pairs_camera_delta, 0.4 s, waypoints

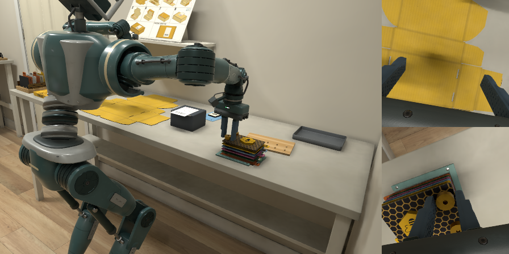R 133 29 1004, -6 94 35, -75 -27 61, 29. L -273 -281 1397, 18 77 62, 81 24 -53, 110. Base. Camera 1251, 5 -93 -35

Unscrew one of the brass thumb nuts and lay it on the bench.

R: position x=+0 y=+0 z=+0 rotation rx=-2.3 ry=+40.1 rz=+15.2 grip=+5 | L: position x=+0 y=+0 z=+0
